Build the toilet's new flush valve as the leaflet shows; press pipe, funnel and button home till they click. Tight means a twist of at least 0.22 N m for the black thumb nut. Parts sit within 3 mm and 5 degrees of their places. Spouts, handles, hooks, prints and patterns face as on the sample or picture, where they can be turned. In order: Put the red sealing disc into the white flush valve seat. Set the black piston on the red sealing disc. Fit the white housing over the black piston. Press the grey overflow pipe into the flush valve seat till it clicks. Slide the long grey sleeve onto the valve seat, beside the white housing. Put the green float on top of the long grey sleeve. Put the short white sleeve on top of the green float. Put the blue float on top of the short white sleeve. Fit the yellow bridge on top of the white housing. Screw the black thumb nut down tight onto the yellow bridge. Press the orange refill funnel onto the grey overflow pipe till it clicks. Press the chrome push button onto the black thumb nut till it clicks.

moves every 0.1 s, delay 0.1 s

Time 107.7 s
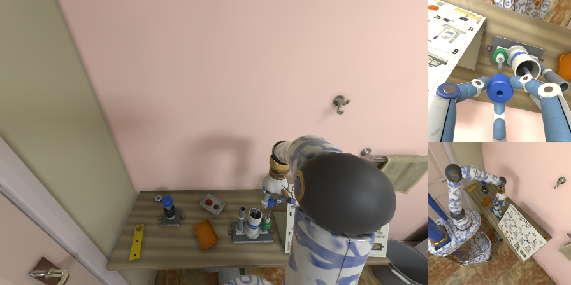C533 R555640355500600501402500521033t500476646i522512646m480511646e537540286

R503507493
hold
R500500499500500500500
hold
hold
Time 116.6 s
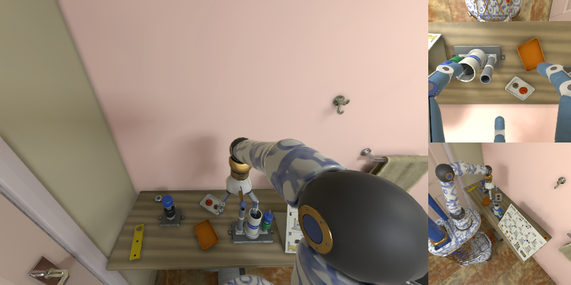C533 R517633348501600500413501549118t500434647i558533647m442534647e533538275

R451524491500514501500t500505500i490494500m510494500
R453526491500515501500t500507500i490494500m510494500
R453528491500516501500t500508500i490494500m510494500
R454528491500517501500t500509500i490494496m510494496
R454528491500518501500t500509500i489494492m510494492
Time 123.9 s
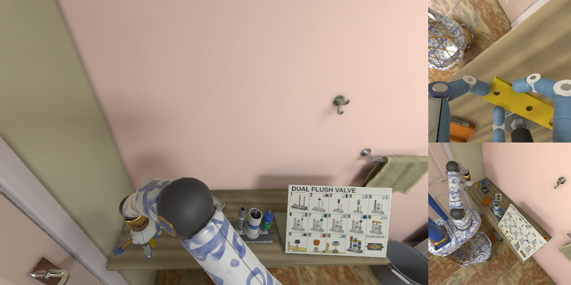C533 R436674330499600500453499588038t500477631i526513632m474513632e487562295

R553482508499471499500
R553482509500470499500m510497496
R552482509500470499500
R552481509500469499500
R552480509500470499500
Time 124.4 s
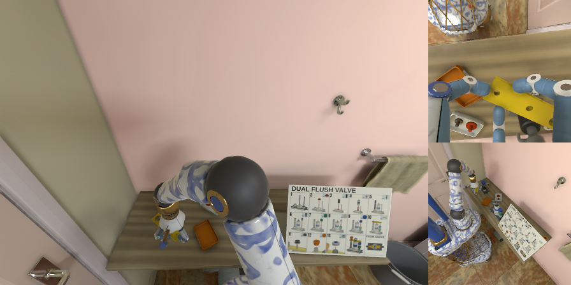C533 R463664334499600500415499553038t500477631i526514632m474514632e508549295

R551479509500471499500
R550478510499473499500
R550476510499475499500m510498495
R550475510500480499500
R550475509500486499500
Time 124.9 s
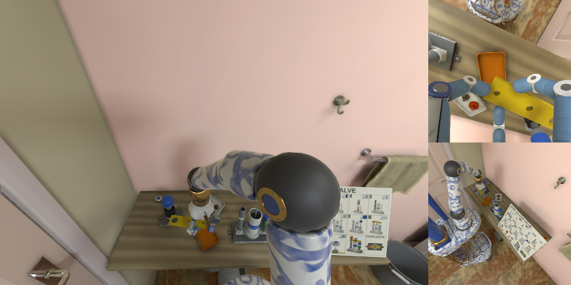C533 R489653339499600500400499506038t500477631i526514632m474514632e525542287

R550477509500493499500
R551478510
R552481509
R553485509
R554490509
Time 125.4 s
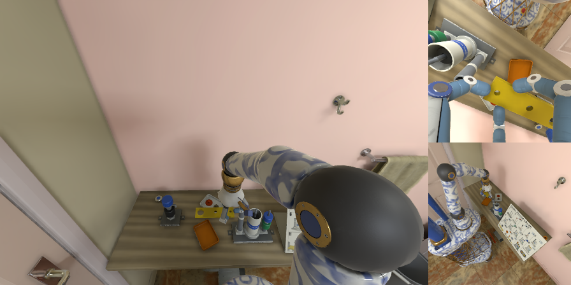C533 R516642344499600500400499496038t500477631i526514632m474514632e533538277

R555494509
R555498509i489497495
R554502509500500499500
R549505507
R542506506
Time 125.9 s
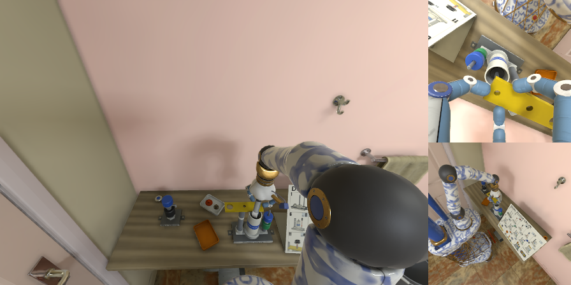C533 R544640349499600500400499496038t500477631i526514632m474514632e538538277

R530507504t500502500
R519508503m511498495
R509505501
hold
R500500500i489498495m510498495
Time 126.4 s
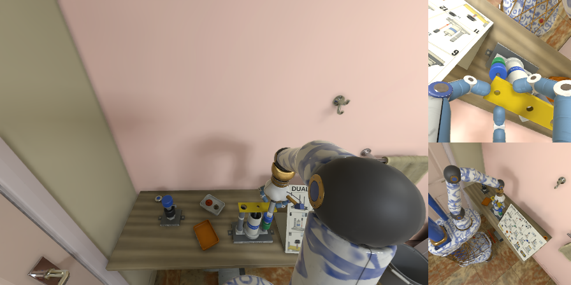C533 R556643350500600500400500496038t500477632i526514632m475514632e541539282

hold
hold
R499500501500500499500t500501499m511498495
R498501502500499498500
R498503502500499498500
R499505501
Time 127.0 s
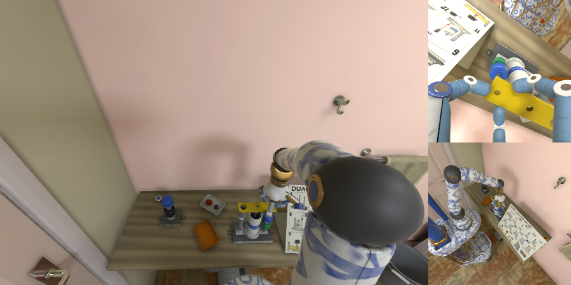C533 R556644351501600500400501496038t500477632i526514632m474514632e540540283

R500505500
R500505500
R500505500
R500506500
R500506500
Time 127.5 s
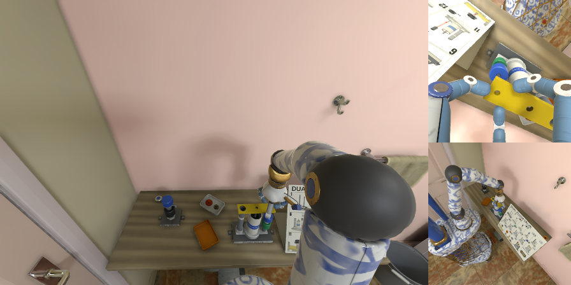C533 R555646351502600500400502496038t500477631i526514632m474514632e540540284

R500505500
R500504500
R500505500
R500505500
R500505500
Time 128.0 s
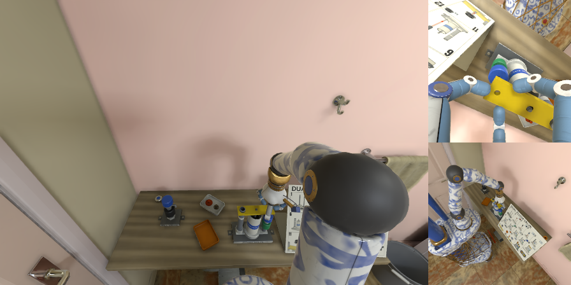C533 R555649351502600500400502496038t500477631i526514632m474514632e541540286

R500505500
R500505500
R500505500
R500505499
R500505499
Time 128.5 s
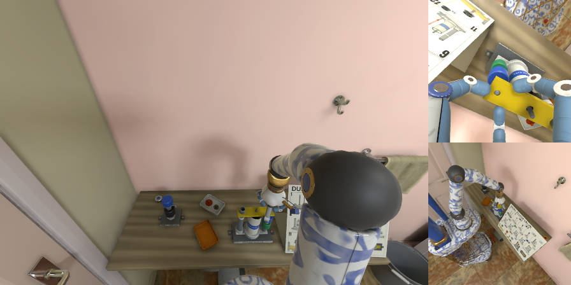C533 R555652351502600500400502496038t500477631i526514632m474514632e541541288

R500505500i488498495
hold
Ri489499495m511499495
hold
hold
Rt500500501i494499498m506499498
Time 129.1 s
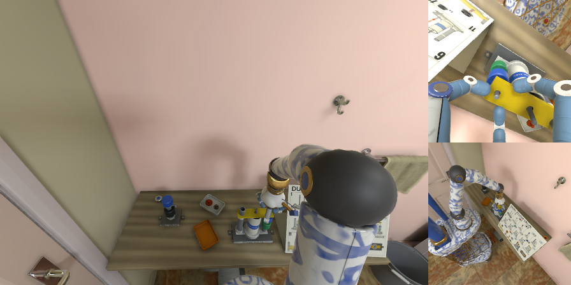C533 R555654351502600500400502496038t500477631i526514632m474514632e541541289

Rt500500501i499500500m500499500
R501499500t500499500i501500500m499500500
Rt500498500i502501500m498501500
R500498500t500497500i503502501m498502501
R500498500t500491503i505504505m495504505
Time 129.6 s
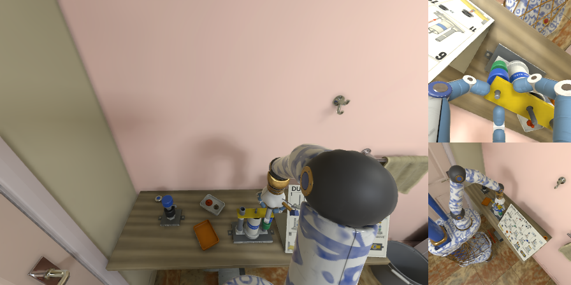C533 R556654351502600500400502496041t500476632i527515633m473514633e541541288

Rt500491504i503503504m497503504
Rt500493503i502501502m498502502
Rt500496502
hold
R499498500t500499500
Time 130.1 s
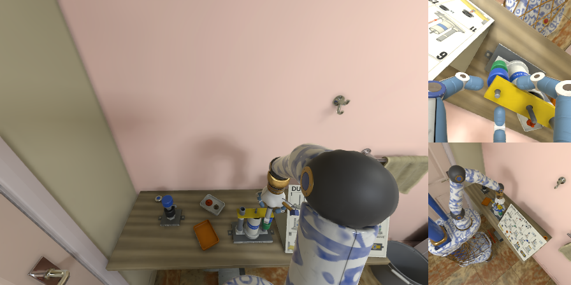C533 R556653351502600500400502496054t500466636i531517636m470518636e541541288

R498492503500498500500
R496485509500495500500
R492479520500491501500
R487476531500487501500
R485481539499484501500
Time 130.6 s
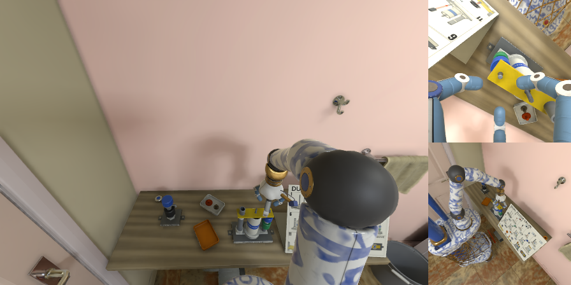C533 R553646357502600501401502486054t500465636i531517636m470518636e541541288

R486490544499483501500
R489502547500482501500
R491512546501482501500e500521539
R491514543501484501500
R490510538501488500500
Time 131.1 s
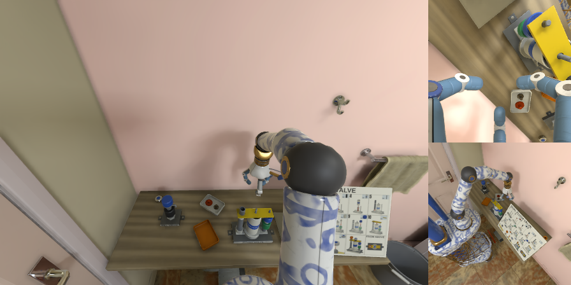C533 R546645380500600499410500456054t500465636i531517636m470518636e541549304

R493507528501492500500
R497506518501495500500
R501503509501497500500
hold
hold
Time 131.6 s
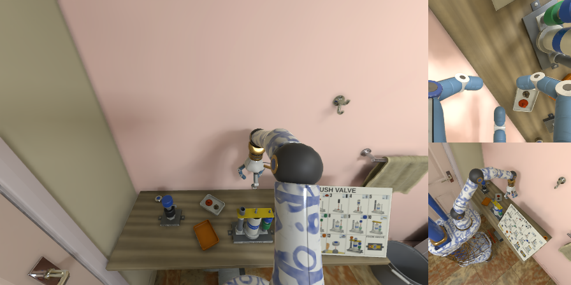C533 R544648391500600500416500446054t500465636i531517636m470518636e541557315

hold
R500500500
B500494500
B500485500
B501473500
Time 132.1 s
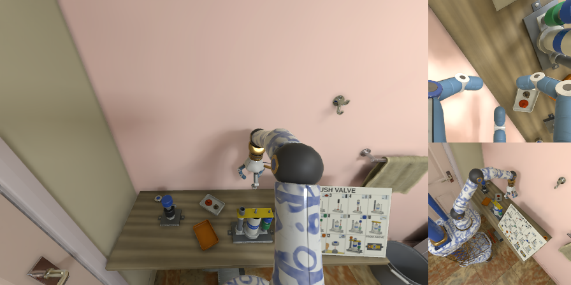C533 R544648391501600500416501446054t500465636i531517636m470518636e541556315

B501463500
B501454500
B501448500
B501444500
B501442500
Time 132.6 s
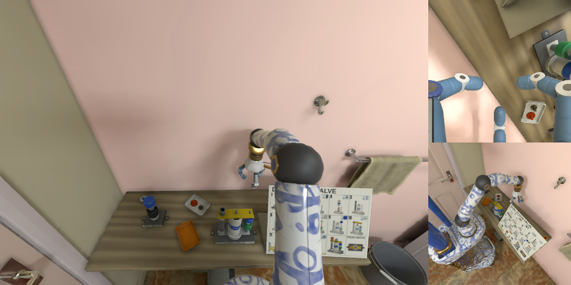C533 R544648391500600500416500446054t500465636i531517636m470518636e538556315

B501443500
B501445501
B501450501
B501456500
B501465500
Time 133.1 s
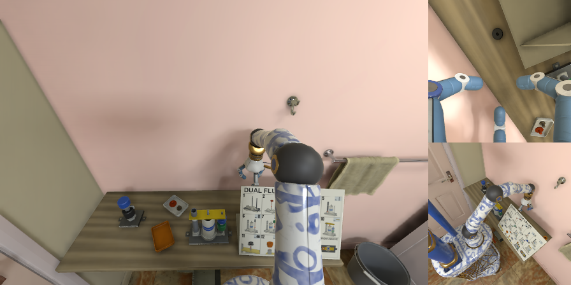C533 R544648391500600500416500446054t500465636i531517636m470518636e538556315

B501475500
B501487500
hold
hold
hold
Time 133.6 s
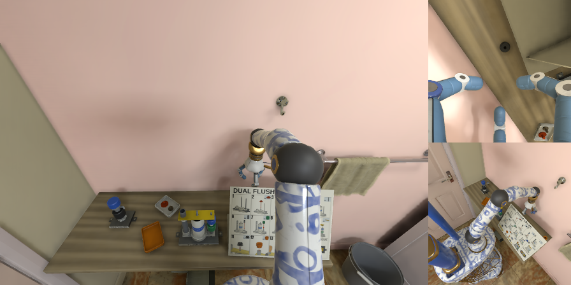C533 R544648391500600500416500446054t500465636i531517636m470518636e541556315

hold
Rt500499501
Rt500494505i505503504m495503504
Rt500479511i518511511m482510511
Rt500467511i530518511m469518511
Rt500463505i529517506m471517506
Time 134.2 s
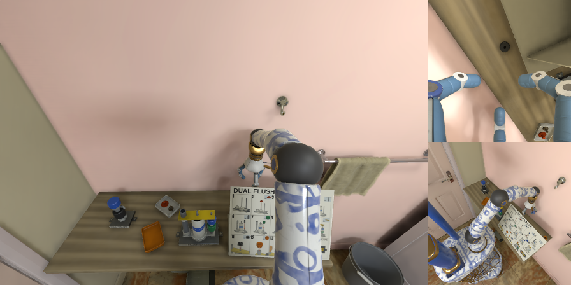C533 R544648391500600500416500446070t500457642i537521642m463521642e541556315

Rt500476500i523513499m477513499
Rt500487498m488507498
Ri506504499
hold
hold
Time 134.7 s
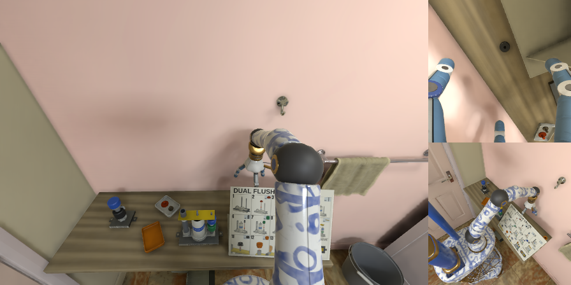C533 R544648391500600500416500446142t500419647i571541646m430541647e541556315

R500498500t500505500i497498500m503498500
R501495500t500513500i492495500m508496500
R502494499i490494500m510494500
R504494498t500509500i491495500m510494500
R505496498t500506500i491495500m510494500
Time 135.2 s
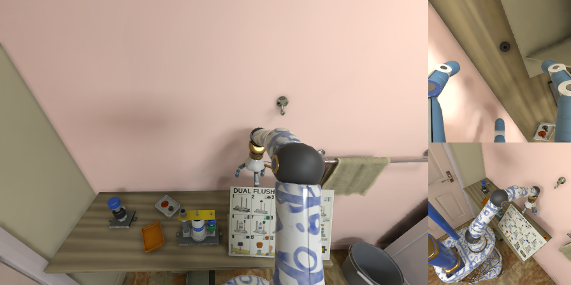C533 R545647391500600500416500446129t500429647i563537647m437537647e541556315

R506499498i491495500m510494500
R506504497t500504500i491495500m510494500
R506507496t500506500i491495500m510494500
R505511496t500507500i491495500m510494500
R505514496t500508500i491495500m510494500
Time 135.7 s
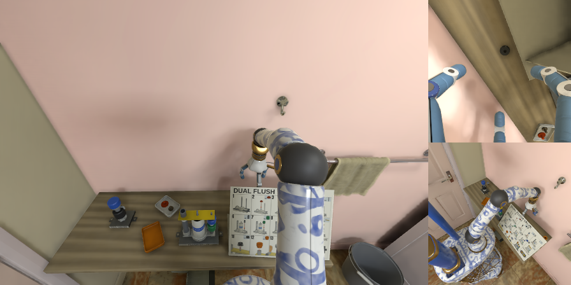C533 R547647389500600500416500446101t500438647i550529647m452528647e542555314

R504517496t500508500i490494500m510494500
R503520495t500508500i490494500m510494500
R501521495t500508500i490494500m511494500
R501521496t500509500i489494500m506497500
R501521496t500511500i495497500m505497500
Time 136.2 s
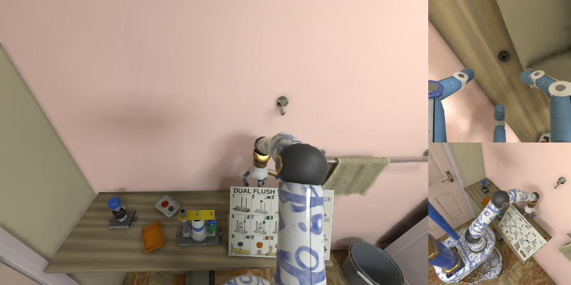C533 R549657387500600500416500446070t500451647i536521647m467519647e544557315

R501522496t500512500i495497500m503498500
R501522496t500506499i498499499m502499499
R502521495t500504499i492495498m507496498
R502520495t500503500i499499500m501500500
R502520495t500502500i498499500m501499500
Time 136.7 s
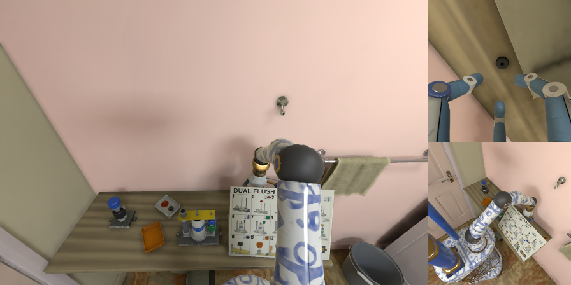C533 R550668385500600500416500446050t500464646i527516646m473515646e544560318

R502518496t500506499i495497499m505497499
R503516496t500501500i501501500m499501500
R503513496t500502500
R502511497m496502501
R501510498
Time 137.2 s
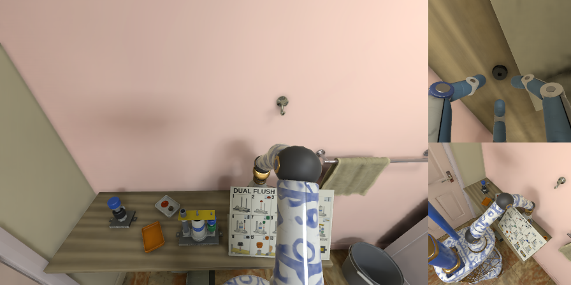C533 R551677383500600500416500446044t500468646i525515646m475515646e546562321

R500508499
R500506499
R500504499
R500502500
hold
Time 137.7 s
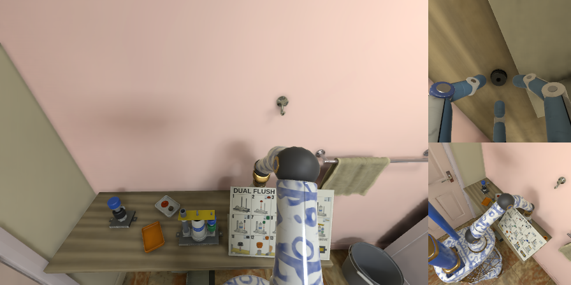C533 R551681382500600500416500446046t500469646i527516646m473515646e546564323

hold
hold
R501505500
R502510500
R502515500
R501516500
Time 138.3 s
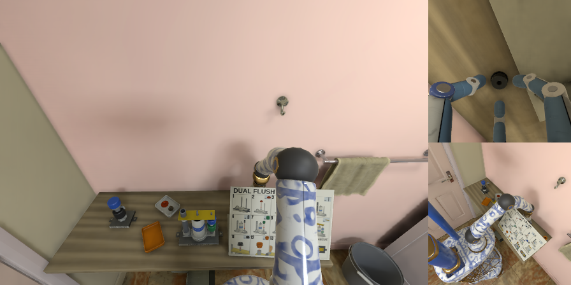C533 R552684383500600500416500446046t500469646i527516646m473515646e546565324

R500514500
R500510500
hold
hold
Rt500502500i498499500m502499500
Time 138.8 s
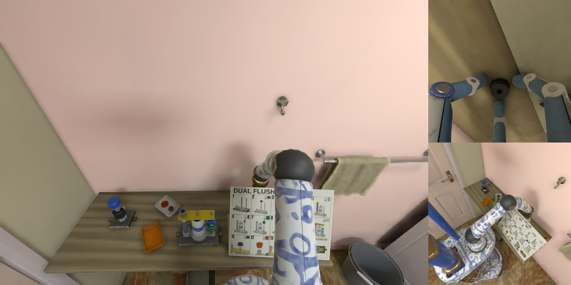C533 R552690383500600500416500446046t500469646i527516646m473515646e547569326

Rt500504500i496498500m504498500
Rt500504500m504498500
Rt500504500i496498500m504498500
Rt500504500i496497500m504498500
Rt500504500m504498500
Rt500504500i496497500m504498500
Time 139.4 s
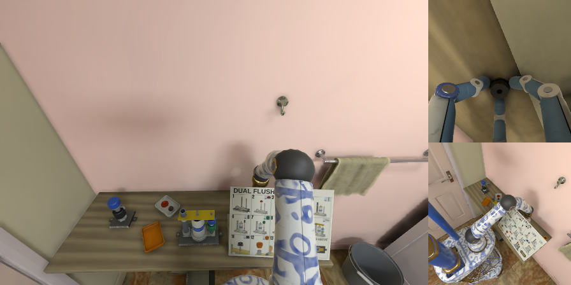C533 R552690383500600500416500446033t500475646i521512646m479512647e547569326

Rt500504500i496498500m504497500
Rt500504500i496498500m504497500
Rt500504500i496498500m504497500
Rt500502499i497498498m504498498
Rt500506497i491495495m510495495
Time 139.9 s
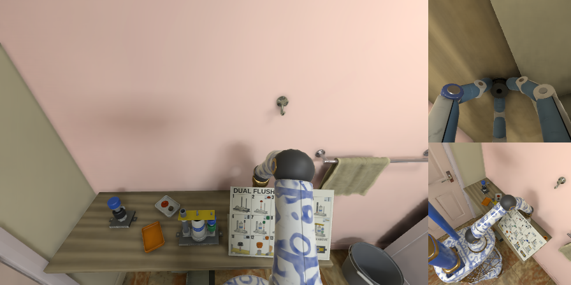C533 R552690383500600500416500446025t500480647i518510647m482510647e547569326

Rt500511494i485491491m515491491
Rt500512494i484492491m515491491
Ri484492492
hold
Rm514491492
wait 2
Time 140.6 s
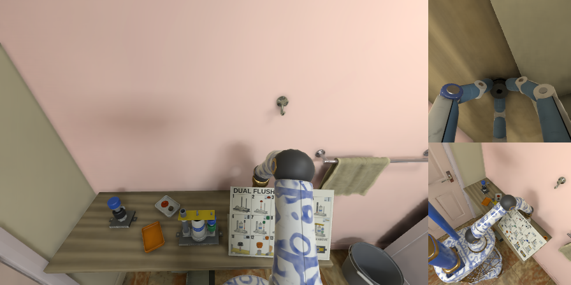C533 R552690383500600500416500446022t500481646i517509646m484509646e547569326

R497492499500498500500
R494482498500496500500
R484472495500492500500e490482486
R474467493500489501500e486479482
R465465494499486500500e485480482
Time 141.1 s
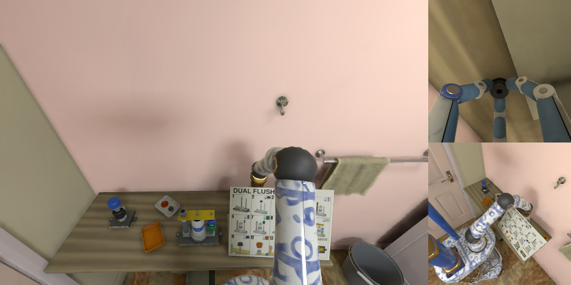C533 R547681381500600501420501439022t500481646i517509646m484509646e545564323

R460467497499484500500e485484484
R456471501500483500500
R453474503500483501500
R452475503499483500500
R452476503499482500500
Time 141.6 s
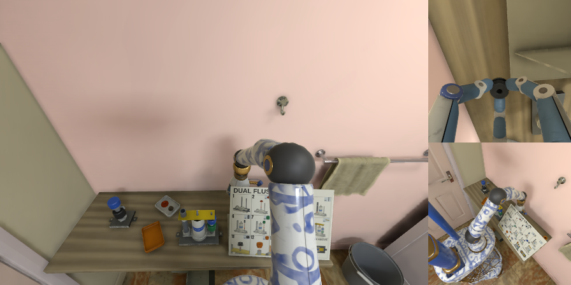C533 R525665380500600500441500419022t500481646i517509646m484509646e537556315

R453476498500482501500
R455476492500482501500
R458474484500482500500
R462473476500482500500
R467473469500483501500
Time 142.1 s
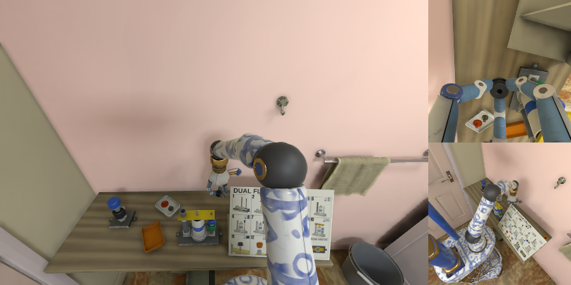C533 R502652376500600500471500404022t500481646i517509646m484509646e530553310

R471473464499483501500
R473476461499484500500
R475478459499486500500
R476484462499489500500
R479491468499492500500
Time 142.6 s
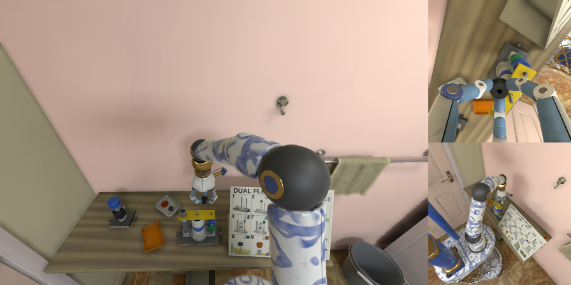C533 R487640356500600501499501400022t500481646i517509646m484509646e528545296

R484500478
R490505487
R495505494
hold
hold
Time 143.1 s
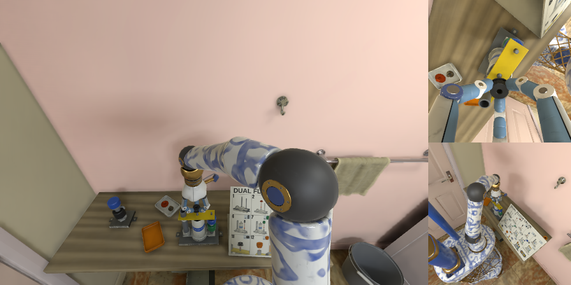C533 R481640348500600500504500400022t500481646i517509646m484509646e527543291

hold
R501501501
R502502502501500500500
R502504502501500499500
R501505500
R500506500
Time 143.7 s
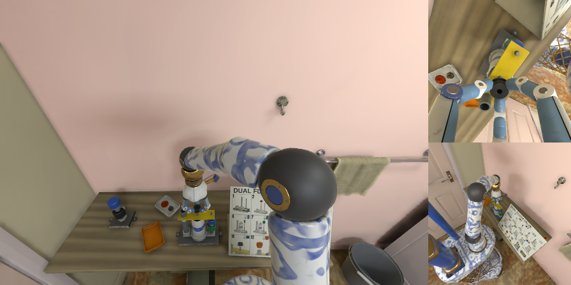C533 R481641348501600501504501400022t500481646i517509646m484509646e527543291

R500505500
R500505500
R500505500
R500506500
R500500500i485493492m513490492
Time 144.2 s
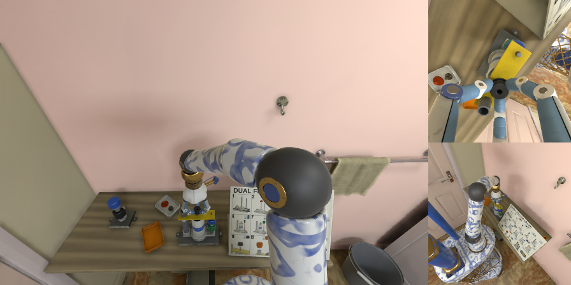C533 R481644348501600501504501400022t500481645i516509646m484509646e526543292

hold
hold
hold
hold
hold
hold
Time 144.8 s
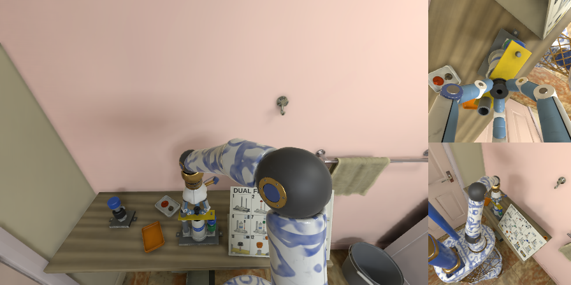C533 R481644348501600501504501400022t500481645i516510645m483509646e526543292

R501502500
R501504499i486492493m515492492
R501505500
R501505500
R501505500
R501505500
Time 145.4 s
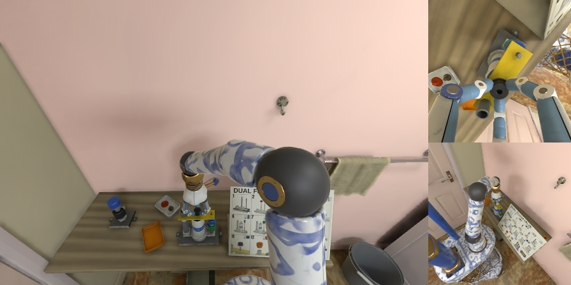C533 R482646348501600500504500400022t500481645i516509645m483509646e526544293

R501505500
R501505500
hold
hold
R501500500
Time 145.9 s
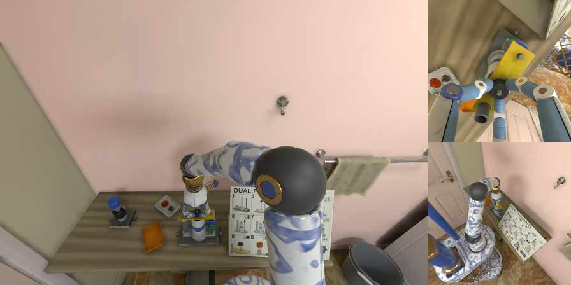C533 R481648348501600501504501400022t500481645i516509645m483509646e526544294

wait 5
R501500500500522500500t500512494i485491492m517491491
R501500500500544500500t500513494i484490492m518490491
R501500500501554500500i484490491
R501500500501555501500
R501500500500555501500
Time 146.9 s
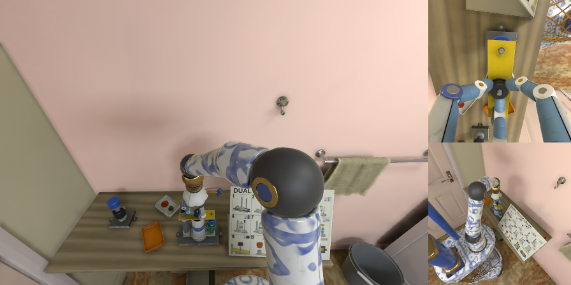C533 R481648348501600501448501415022t500481645i516509646m484510646e524544293

R501500500500555500500
R501500500500555500500
R501500500500555500500
R501500500500555501500
R501500500500555500500
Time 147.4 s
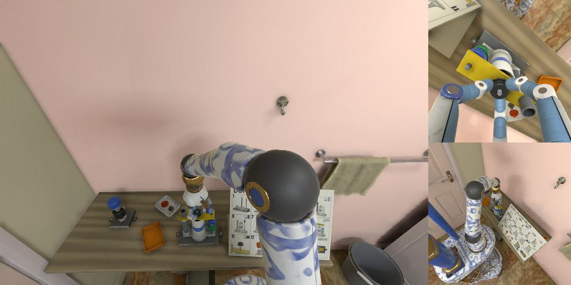C533 R481648348500600500400500496022t500481645i517509646m484510646e522544291

R501500500500555500500i482491490m516488490
R501500500499555500500
R501500500500555500500
R501500500500555500500
R501500500500555500500
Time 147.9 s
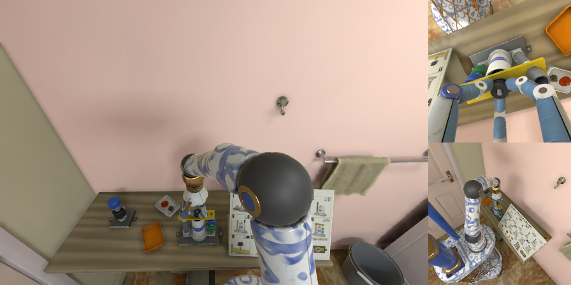C533 R481648348500600500442500581022t500481645i517509646m484510646e519544290

R501500500500555500500
R501500500500554500500
R501500500500554500500
R501500500500555500500i481492490
R501500500501555500500
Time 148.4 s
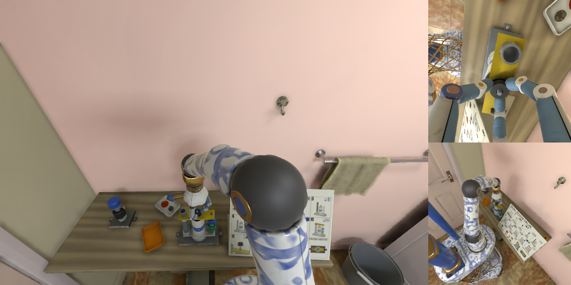C533 R481648348500600500536501593022t500481645i517508646m485509646e517544288

R501500500501554500500
R501500500500554500500
R501500500500555500500
R501500500500555500500
R501500500500554500500
